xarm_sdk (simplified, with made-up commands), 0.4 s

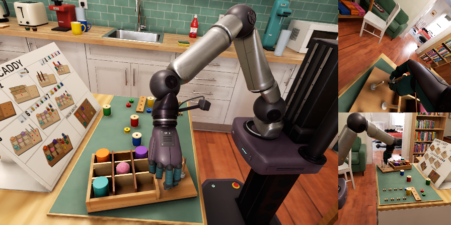R 479 292 907, 0 2 -100, -2 100 2, 6, tips 15 35 125, 24 57 126, 6 56 125, -10 43 56, -22 42 51. Base. Camera 551 626 1310, -13 -84 -52, -99 10 10
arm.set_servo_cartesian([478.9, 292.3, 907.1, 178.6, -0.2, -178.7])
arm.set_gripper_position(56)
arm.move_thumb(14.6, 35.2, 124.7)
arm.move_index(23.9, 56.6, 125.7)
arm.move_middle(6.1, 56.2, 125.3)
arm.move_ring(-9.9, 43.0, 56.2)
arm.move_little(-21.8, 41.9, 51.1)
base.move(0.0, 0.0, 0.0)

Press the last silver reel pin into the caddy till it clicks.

arm.set_servo_cartesian([478.4, 292.2, 895.4, 178.5, -0.3, -178.7])
arm.set_gripper_position(0)
arm.move_thumb(15.8, 48.3, 120.7)
arm.move_index(22.0, 47.9, 122.7)
arm.move_middle(5.7, 50.6, 122.5)
arm.move_ring(-10.0, 43.3, 56.1)
arm.move_little(-21.1, 41.1, 51.6)
base.move(0.0, 0.1, 0.0)
